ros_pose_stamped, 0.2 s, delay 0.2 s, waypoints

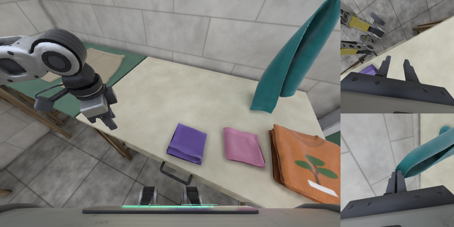R 534 -451 1211, 78 -28 -56, -53 20 -83, 3. L 321 188 937, -1 -1 -100, 91 42 -1, 36. Base. Head 0 52. Camera 115 0 1238, 62 0 -79, 0 -100 0
right_pose: {position: {x: 0.5345, y: -0.4508, z: 1.2111}, orientation: {x: -0.503, y: 0.728, z: -0.381, w: 0.269}}
right_gripper: {position: 0.0028}
left_pose: {position: {x: 0.3211, y: 0.1880, z: 0.9371}, orientation: {x: -0.539, y: -0.842, z: 0.005, w: 0.001}}
left_gripper: {position: 0.0361}
base: {forward: 0.0000, left: 0.0000, turn_left: 0.000}
head: {pan: 0.001, tilt: 0.907}

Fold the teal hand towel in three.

right_pose: {position: {x: 0.5597, y: -0.4006, z: 1.2635}, orientation: {x: -0.508, y: 0.686, z: -0.415, w: 0.314}}
right_gripper: {position: 0.0022}
left_pose: {position: {x: 0.3201, y: 0.1886, z: 0.9372}, orientation: {x: -0.541, y: -0.841, z: 0.003, w: 0.002}}
head: {pan: -0.002, tilt: 0.906}
